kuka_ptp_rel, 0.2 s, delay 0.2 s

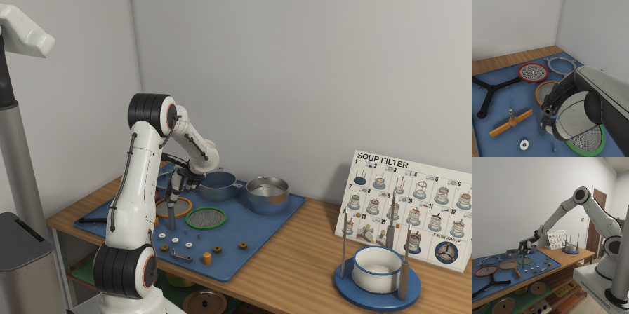R joints -30 32 101 58 40 -76, 524 456 124, -32 27 -91, 65 76 0, 13, tips 21 48 176, 34 82 179, 9 83 178, -14 59 81, -31 59 74. Torso joints 519. Base. Camera -415 -874 1036, 62 66 -42, 71 -70 -4

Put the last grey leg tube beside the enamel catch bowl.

PTP_REL {A1 1.21, A2 -3.22, A3 0.02, A4 -4.86, A5 2.63, A6 3.43}
GRIP(0.0)
SET_thumb({thumb_x 0.9, thumb_y 1.2, thumb_z -0.2})
SET_index({index_x -0.4, index_y -1.7, index_z -0.3})
